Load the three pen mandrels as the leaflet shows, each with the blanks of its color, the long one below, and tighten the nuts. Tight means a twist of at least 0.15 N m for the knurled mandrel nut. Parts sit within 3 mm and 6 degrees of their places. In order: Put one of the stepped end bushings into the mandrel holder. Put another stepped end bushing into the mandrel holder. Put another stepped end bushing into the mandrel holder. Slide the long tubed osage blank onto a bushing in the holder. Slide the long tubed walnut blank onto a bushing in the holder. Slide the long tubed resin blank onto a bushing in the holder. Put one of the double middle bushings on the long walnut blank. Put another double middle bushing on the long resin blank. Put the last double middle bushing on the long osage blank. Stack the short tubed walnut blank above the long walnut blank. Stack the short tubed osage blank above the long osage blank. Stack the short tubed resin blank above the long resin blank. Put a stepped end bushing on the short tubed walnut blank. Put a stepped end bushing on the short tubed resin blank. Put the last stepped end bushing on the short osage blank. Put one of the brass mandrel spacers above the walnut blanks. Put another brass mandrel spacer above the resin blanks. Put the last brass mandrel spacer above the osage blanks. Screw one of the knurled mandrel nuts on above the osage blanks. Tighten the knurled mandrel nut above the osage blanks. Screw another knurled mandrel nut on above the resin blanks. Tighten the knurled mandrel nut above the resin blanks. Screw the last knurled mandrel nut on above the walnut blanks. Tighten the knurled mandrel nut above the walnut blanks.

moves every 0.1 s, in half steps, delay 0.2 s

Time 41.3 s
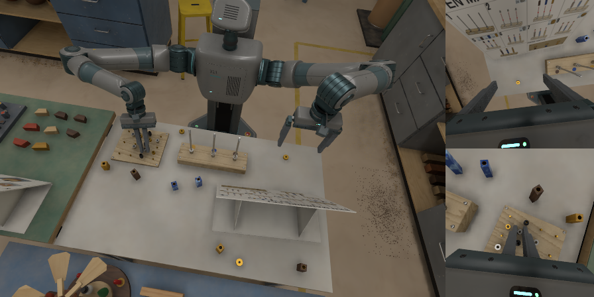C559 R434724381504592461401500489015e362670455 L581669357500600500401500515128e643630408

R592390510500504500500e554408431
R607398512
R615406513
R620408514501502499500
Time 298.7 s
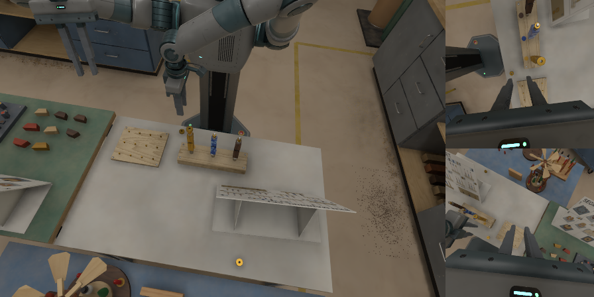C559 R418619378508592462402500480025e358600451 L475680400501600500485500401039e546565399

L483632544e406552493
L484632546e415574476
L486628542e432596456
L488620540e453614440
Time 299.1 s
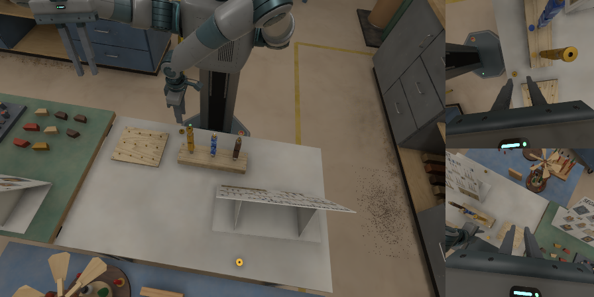C559 R418619378508592462402500480025e358600451 L471704407501600500485500401039e531573398

L490600531500500503500e470610441
L493576522e483594451
L496544511e495562467
hold
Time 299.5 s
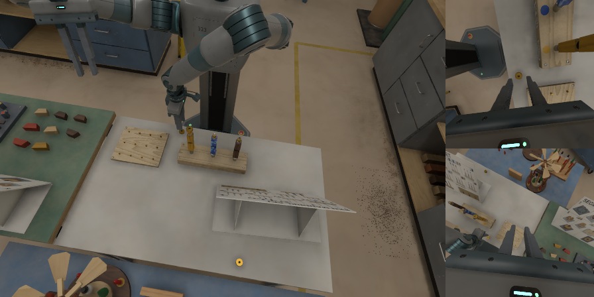C559 R418619378508592462402500480025e358600451 L470720412500600500485500401039e524590389

hold
hold
hold
hold
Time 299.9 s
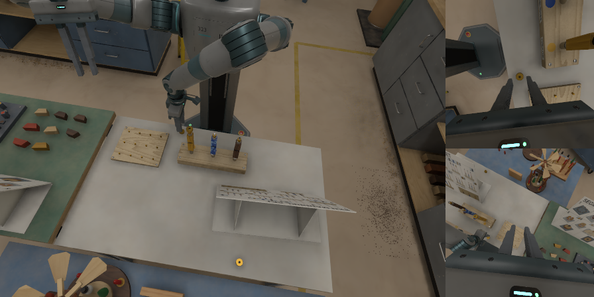C559 R418619378508592462402500480025e358600451 L469721412500600500485500401039e524594387

hold
L504516502e502530485
L504534502500502500500e506556471
L504550502e508580461
L504552502e508588461
L503544503500500500500e511576467
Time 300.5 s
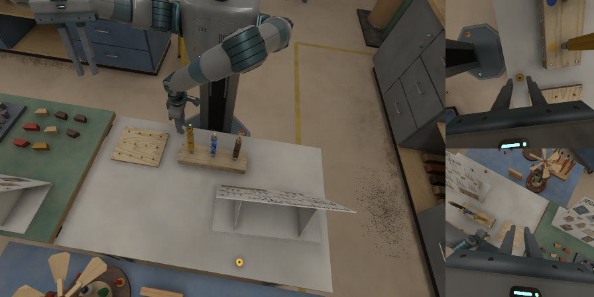C559 R418619378508592462402500480025e358600451 L470727412500600500485500401039e525600384

L503532503e511558474
Le504538486
L501508501
hold
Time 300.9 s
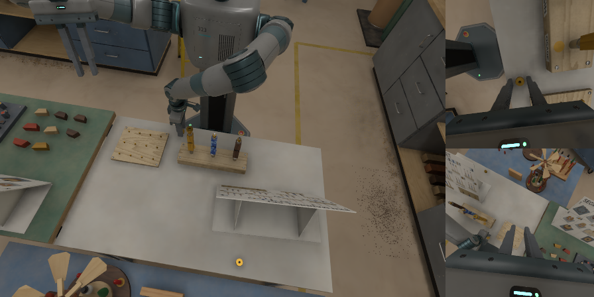C559 R418619378508592462402500480025e358600451 L470732412500600500485500401039e526610380

hold
hold
hold
L503498500500500500461
hold
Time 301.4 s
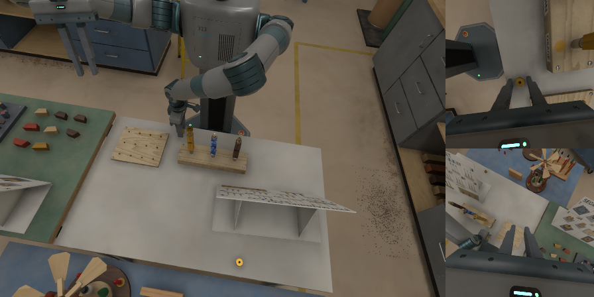C559 R418619378508592462402500480025e358600451 L470732412500600500485500401039e526611379

hold
L503498503
L503488503500498500500
L503472503500494500500
L503450500500476500500
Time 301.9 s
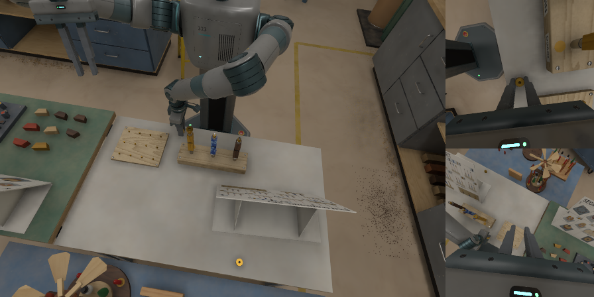C559 R418619378508592462402500480025e358600451 L470732412500600500485500401024e527610379

L506430498500448500500
L510416494500420500500
L518408487500402500500e540424515
L524408479500394500500
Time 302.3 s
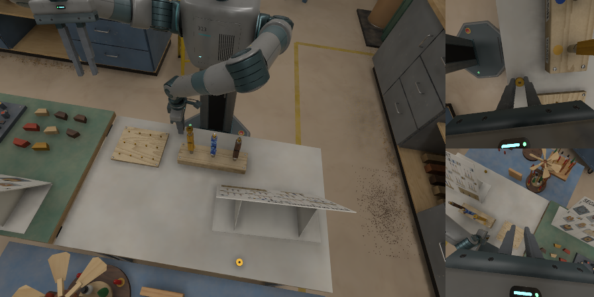C559 R418619378508592462402500480025e358600451 L470723412500600500507500400024e530604380

L532412469500392500500
L539414463500390500500
L545416457500390500500
L550416453500390500500e569424524
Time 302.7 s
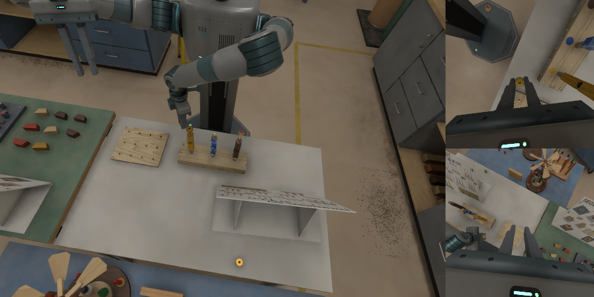C559 R418619378508592462402500480025e358600451 L474709407500600500561500421024e539591383

L551416449499390499500e571426528
L554420447500390497500e569428532
L554424447500390497500
L556430445500392500500
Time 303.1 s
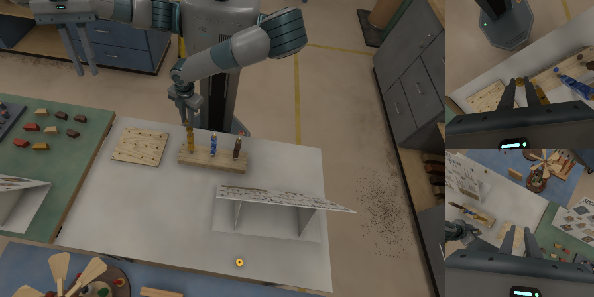C559 R418619378508592462402500480025e358600451 L482696399500600500596500470024e550578387

L554436447500392500500
L557442447500392500500
L559446445500390500500
L560450444499392499500
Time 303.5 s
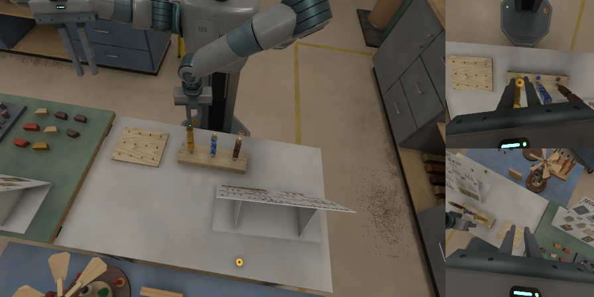C559 R418619378508592462402500480025e358600451 L490687391500600500597500522024e561569393

L560452441499396499500
L557462447499414499500
L554476455500440500500
L543488470500468500500e534502496
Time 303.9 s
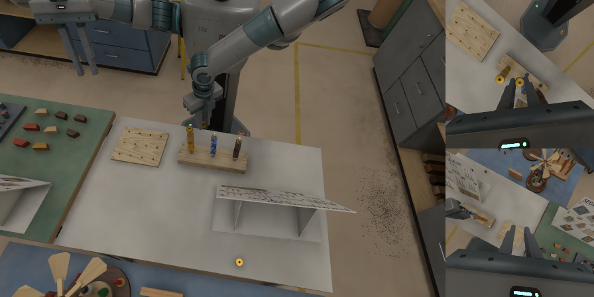C559 R418619378508592462402500480025e358600451 L499679382500600500568500573024e568562399

L528496483e523510490
hold
hold
hold
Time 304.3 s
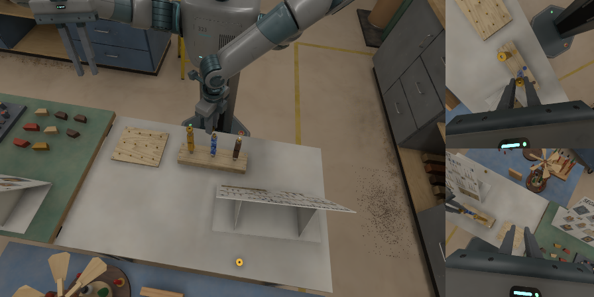C559 R418619378508592462402500480025e358600451 L505677377500600500552500585024e572562399

hold
hold
hold
hold
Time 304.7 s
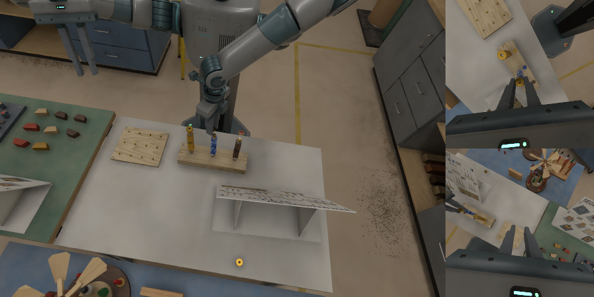C559 R418619378508592462402500480025e358600451 L505677377500600500553500585024e572562399

hold
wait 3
L507500499
L513500497
L516502494e513512488
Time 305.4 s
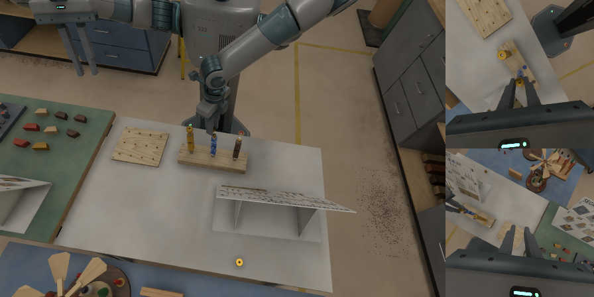C559 R418619378508592462402500480025e358600451 L505677377500600500553500585024e572562399

L516504494e517518483
L511508498e515522478
L507512499e513524478
L504512502e505520482
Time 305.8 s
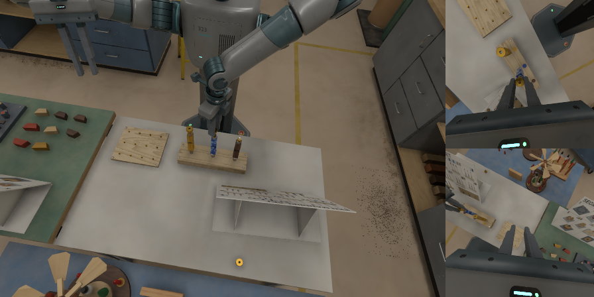C559 R418619378508592462402500480025e358600451 L507678376500600500553500585024e575563398

L503510503e501516486
L503508503
L501508501
hold
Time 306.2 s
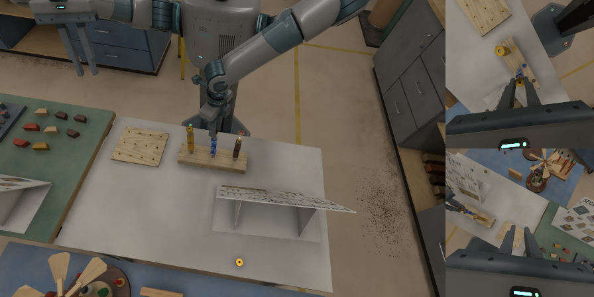C559 R418619378508592462402500480025e358600451 L507680376500600500553500585024e576566396

L501504501
L501504501
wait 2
L501504501500544500500
L501504501500590500500
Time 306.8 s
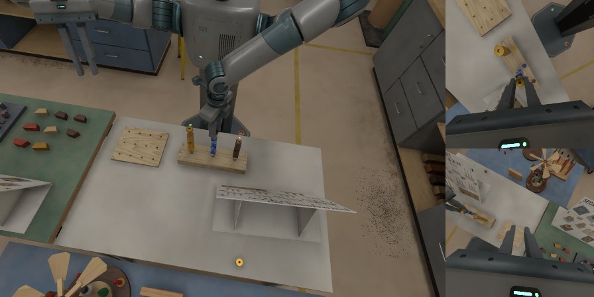C559 R418619378508592462402500480025e358600451 L507681376500600500553500585024e576566395

L501504501500630500500
L501504501500646500500
L501504501501650501500
L501504501501650501500e532564461
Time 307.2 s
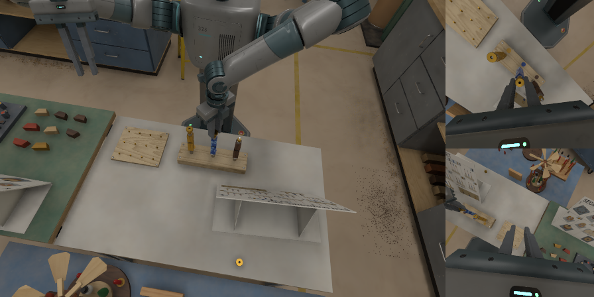C559 R418619378508592462402500480025e358600451 L507681376501600500585500553024e581572390

L501504501501650501500
L501504501501652501500
L501504501501652501500e522560467
L501504501501652501500
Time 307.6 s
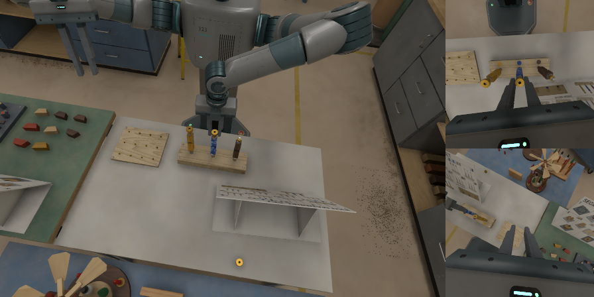C559 R418619378508592462402500480025e358600451 L507681376500600500594500465024e586581385

L500504500501652501500
L500504500500652500500e514554474
L500504500500652500500
L500504500501650501500
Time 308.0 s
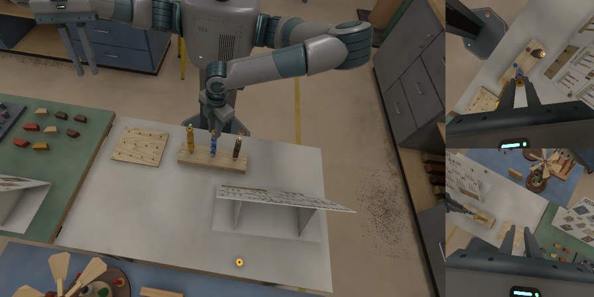C559 R418619378508592462402500480025e358600451 L507681376500600500547500412024e589590381

L500504500501650501500e510550478
L500504500501650501500
L500504500500652500500
L499504501500652500500e504544483
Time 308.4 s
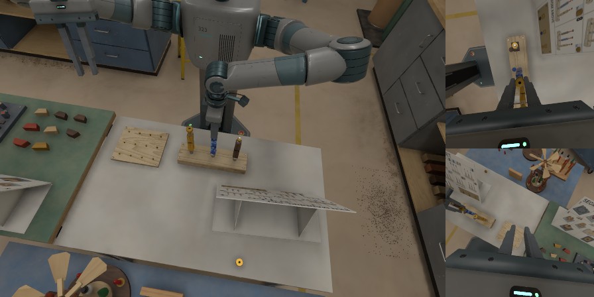C559 R418618378508592462402500480025e358600451 L507681376500600500468500405024e591597378

L499504501501652501500
L499504501501652501500
L500504503501652501500e504542486
L500504503500652500500
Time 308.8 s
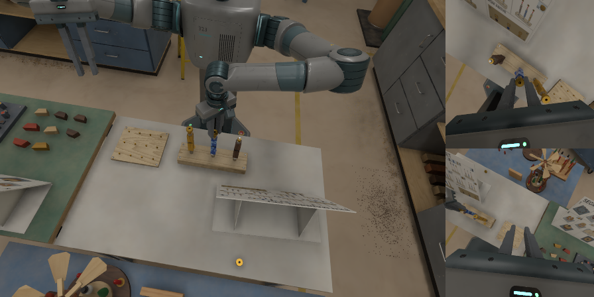C559 R418619378508592462402500480025e358600451 L507681376500600500405500469024e592603376

R501498501 L500504503500650500500
L500504503500650500500e501538489
L500504503500652500500
L500504503500644500500
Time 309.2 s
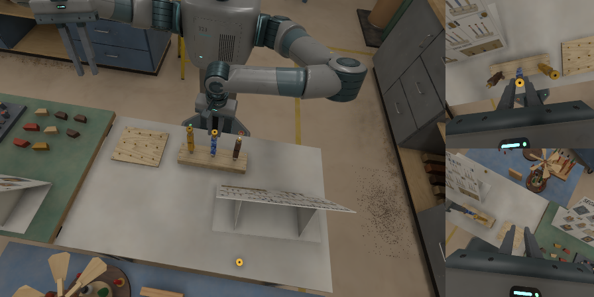C559 R418619378508592462402500480025e358600451 L507681376500600500408500539024e592609374

L500504503500606500500
L500504503500562500500
hold
hold
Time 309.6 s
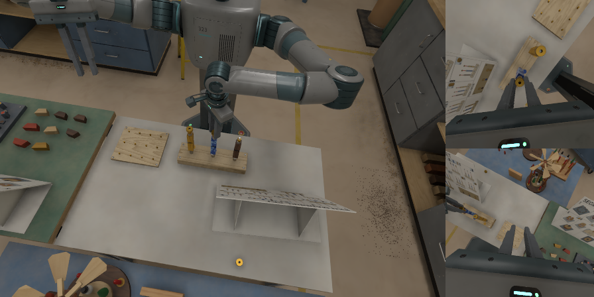C559 R418619378508592462402500480025e358600451 L507681376500600500459500591024e592613373

hold
hold
L500504503500456500515e499490501
L500504503500412500509
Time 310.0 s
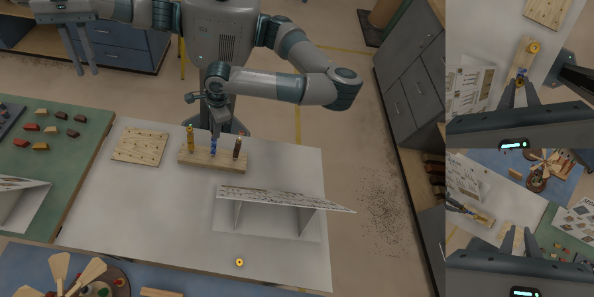C559 R418619378508592462402500480025e358600451 L507681376500600500462500593024e592613372

L500504503500376500500e500476506
L501500501500362500500
L501496501500358500500e497470508
L504498502500356500500
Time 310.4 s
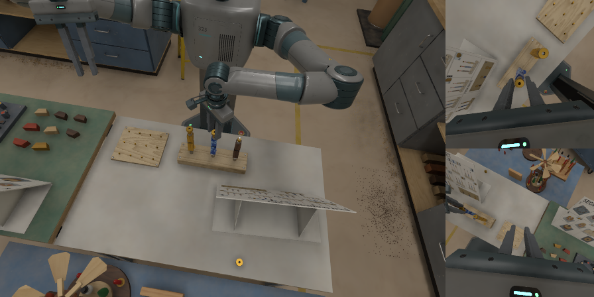C559 R418619378508592462402500480025e358600451 L507682376500600500420500560033e592610373

L503498500500356500500e499462511
L503498500500356500500
L501498501499356501500
L503498503499356501500
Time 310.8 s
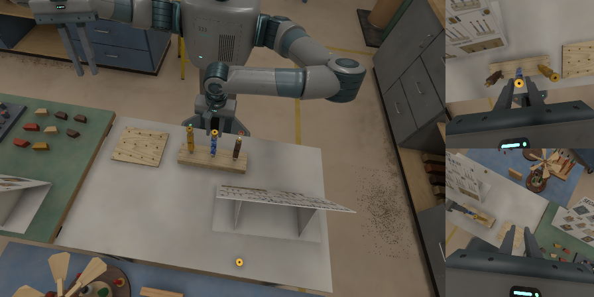C559 R418619378508592462402500480025e358600451 L507682376500600500401501485033e591604375

L503498503499358501500e495466512
L504498502500358500500
L501498501500358500500
L501498501500356500500e491462514
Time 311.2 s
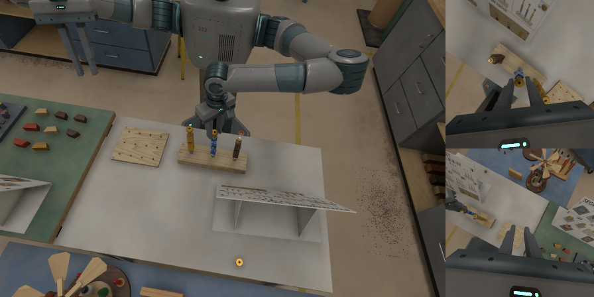C559 R418619378508592462402500480025e358600451 L507682376500600500433500426033e591599377

L501498501500356500500
L503498503499356501500
L503498503499356501500e488458519
L504498502500356500500
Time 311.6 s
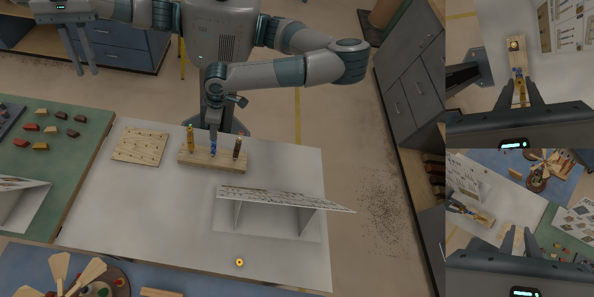C559 R418619378508592462402500480025e358600451 L507682376500600500515500401033e589593379

L501498501500356500500
L503498500500356500500e480454523
L501498501500358500500
L503498500499358499500
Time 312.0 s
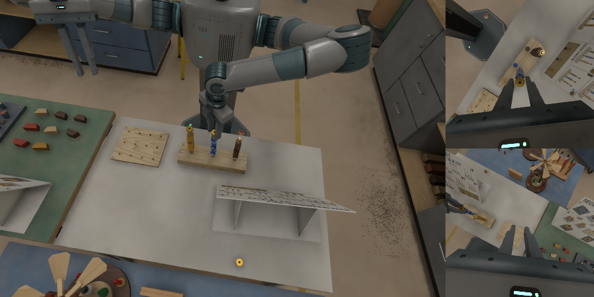C559 R418619378508592462402500480025e358600451 L507682376500600501575500434033e587586383

L503498503500358500500e473448530
L503498503499356499500
L503498503499356501500
L501498501499356499500
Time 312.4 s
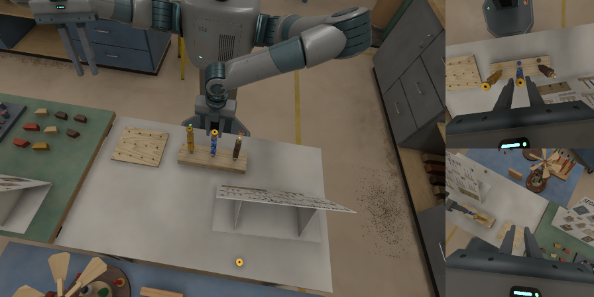C559 R418619378508592462402500480025e358600451 L507682376500600501600500506033e583577388

L503498500500356500500
L503498500500364500500
L503498500499400501500
hold
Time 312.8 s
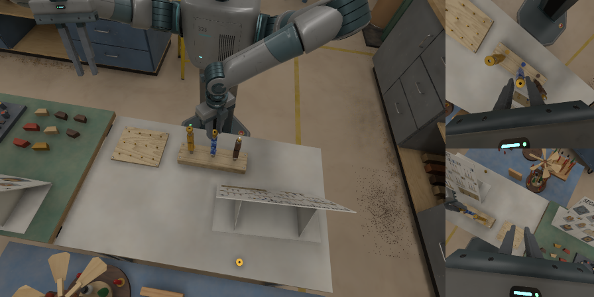C559 R418619378508592462402500480025e358600451 L507682376500600501559499581033e577568393

L503498503500478500500
hold
hold
hold
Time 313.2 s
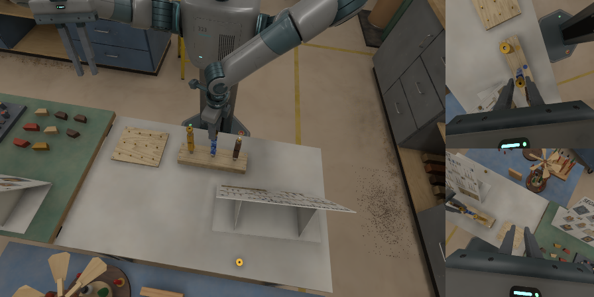C559 R418619378508592462402500480025e358600451 L507682376500600500537500593033e575566396

L501498501500544500467
L503498503500588500500
L504498502500624500500
L503500500499638501500
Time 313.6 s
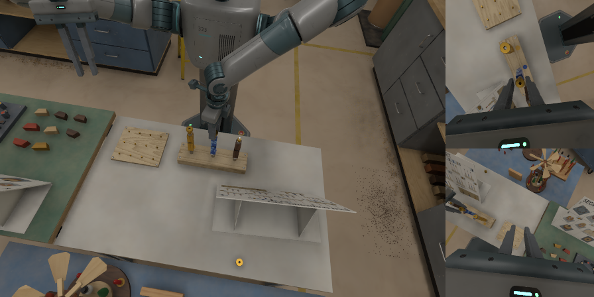C559 R418619378508592462402500480025e358600451 L507681376500600501552499585024e576568394

L501500499499642501500e535556461
L501500499500644500500
L501500499501644501500
L501500499501644501500
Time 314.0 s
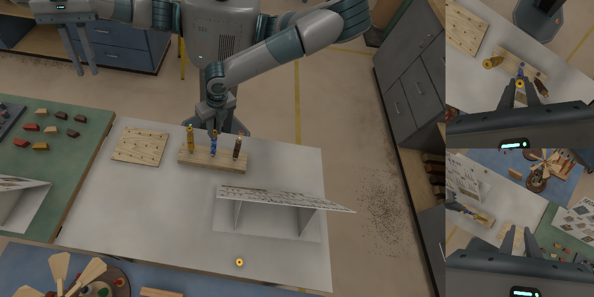C559 R418618378508592462402500480025e358600451 L507682376501600500597499526024e582576388

L500500497501644501500e523556469
L499500499500644503500
L499500499500644503500
L499500499500644503500
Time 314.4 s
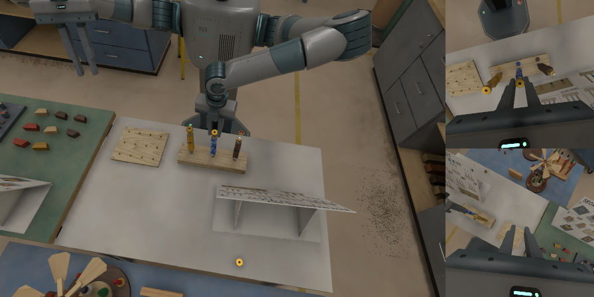C559 R418619378508592462402500480025e358600451 L508682376501600501586499449024e586584383

L499500499500644503500e514550477
L497500500500644503500
L497500500501644501500
L497500500501644501500e510546481
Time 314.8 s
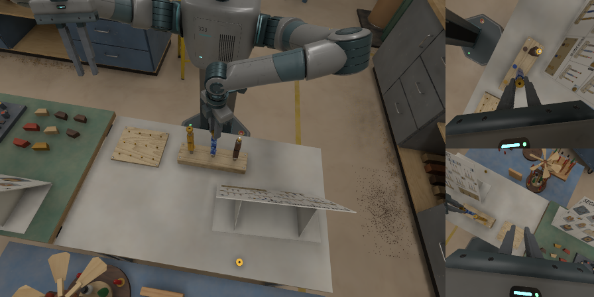C559 R418618378508592462402500480025e358600451 L508682376501600500525500403024e589592380

L496500501501644501500
L497500503501644501500
L497500503501644501500e505542485
L497500503501644501500
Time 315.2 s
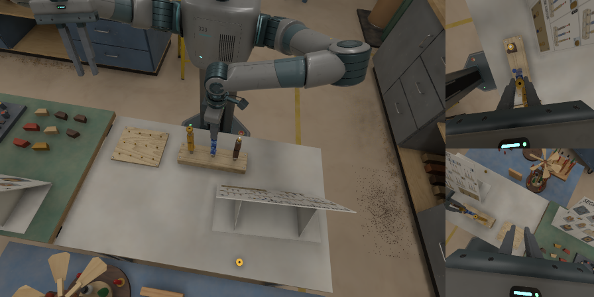C559 R418619378508592462402500480025e358600451 L508682376501600499449500414024e591598377

L497500503503644500500
L498500504503644500500e504540486
L498500504503644500500
L498500504501644501500
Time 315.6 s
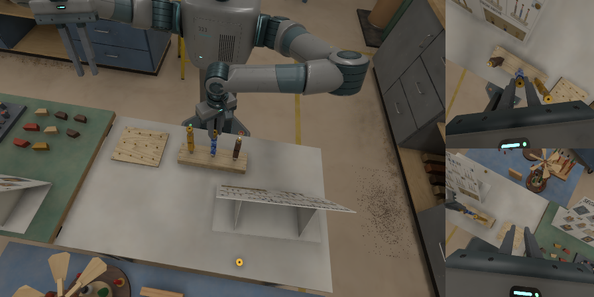C559 R418619378508592462402500480025e358600451 L508682376500600500403500475024e592605375

L498500504501644501500e499534490
L500500503500644500500
L501500504500644500500
L501500504500636500500
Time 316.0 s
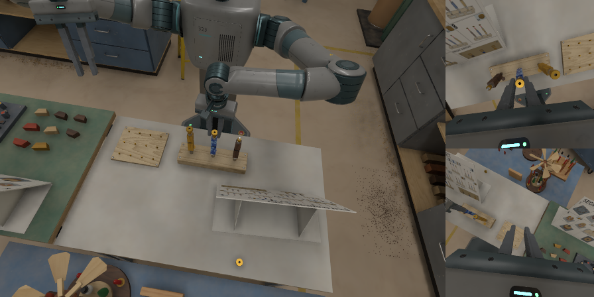C559 R418619378508592462402500480025e358600451 L507682376500600500414500551024e592609374

L501500504500600500500
L503500503500558500500
hold
hold
